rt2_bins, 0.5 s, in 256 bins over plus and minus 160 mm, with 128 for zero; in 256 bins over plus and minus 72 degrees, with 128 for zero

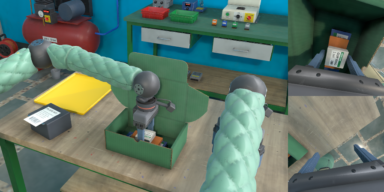R 769 -513 156, 0 0 -100, 0 -100 0, 110. L 745 -176 53, 1 1 -100, -91 -42 -1, 69. Base. Camera 172 -826 707, 57 66 -49, 76 -65 1

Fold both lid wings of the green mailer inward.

0 134 138 133 128 127 140 93 128 129 141 128 128 128 94 128 128 128
